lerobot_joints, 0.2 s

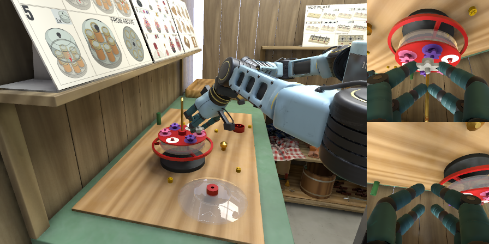R joints 63 58 -66 122 -129 67 134, 539 -154 146, 63 23 -74, -34 94 0, 8, tips 19 -12 131, 19 12 131, -19 12 131, -19 -12 131. L joints 85 48 -83 112 -111 56 120, 545 63 177, 51 -43 -75, 64 77 -1, 27, tips 19 21 131, 19 -22 131, -19 -8 127, -19 8 127. Torso joints 648. Base. Camera 427 691 427, 23 -90 -36, -97 -24 -1
{"right_j1.pos": 63.4, "right_j2.pos": 57.7, "right_j3.pos": -65.5, "right_j4.pos": 122.1, "right_j5.pos": -129.3, "right_j6.pos": 66.9, "right_j7.pos": 134.2, "right_grip.pos": 7, "right_thumb_x.pos": 18.6, "right_thumb_y.pos": -12.2, "right_thumb_z.pos": 131.0, "right_index_x.pos": 18.6, "right_index_y.pos": 12.3, "right_index_z.pos": 130.7, "right_middle_x.pos": -18.6, "right_middle_y.pos": 12.1, "right_middle_z.pos": 130.8, "right_ring_x.pos": -18.6, "right_ring_y.pos": -12.5, "right_ring_z.pos": 131.1, "left_j1.pos": 85.3, "left_j2.pos": 47.7, "left_j3.pos": -83.5, "left_j4.pos": 112.4, "left_j5.pos": -110.9, "left_j6.pos": 56.4, "left_j7.pos": 119.9, "left_grip.pos": 24, "left_thumb_x.pos": 18.6, "left_thumb_y.pos": 20.8, "left_thumb_z.pos": 130.5, "left_index_x.pos": 18.6, "left_index_y.pos": -21.9, "left_index_z.pos": 131.1, "left_middle_x.pos": -18.6, "left_middle_y.pos": -8.1, "left_middle_z.pos": 127.0, "left_ring_x.pos": -18.6, "left_ring_y.pos": 7.6, "left_ring_z.pos": 127.0, "t1.pos": 647.8, "forward.pos": 0.0, "left.pos": 0.0, "turn_left.pos": 0.0}

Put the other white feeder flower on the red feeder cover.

{"right_j1.pos": 63.4, "right_j2.pos": 57.7, "right_j3.pos": -65.5, "right_j4.pos": 122.1, "right_j5.pos": -129.2, "right_j6.pos": 66.8, "right_j7.pos": 134.2, "right_grip.pos": 8, "right_thumb_x.pos": 18.5, "right_thumb_y.pos": -12.4, "right_thumb_z.pos": 131.1, "right_index_x.pos": 18.6, "right_index_y.pos": 12.6, "right_index_z.pos": 130.9, "right_middle_x.pos": -18.6, "right_middle_y.pos": 12.4, "right_middle_z.pos": 130.9, "right_ring_x.pos": -18.6, "right_ring_y.pos": -12.9, "right_ring_z.pos": 130.9, "left_j1.pos": 84.0, "left_j2.pos": 41.3, "left_j3.pos": -81.5, "left_j4.pos": 93.8, "left_j5.pos": -98.4, "left_j6.pos": 52.3, "left_j7.pos": 96.4, "left_grip.pos": 11, "left_thumb_x.pos": 18.6, "left_thumb_y.pos": 11.7, "left_thumb_z.pos": 127.9, "left_index_x.pos": 18.6, "left_index_y.pos": -7.6, "left_index_z.pos": 126.2, "left_middle_x.pos": -18.6, "left_middle_y.pos": -7.6, "left_middle_z.pos": 126.5, "left_ring_x.pos": -18.6, "left_ring_y.pos": 7.0, "left_ring_z.pos": 126.5, "t1.pos": 647.8, "forward.pos": 0.0, "left.pos": 0.0, "turn_left.pos": 0.0}
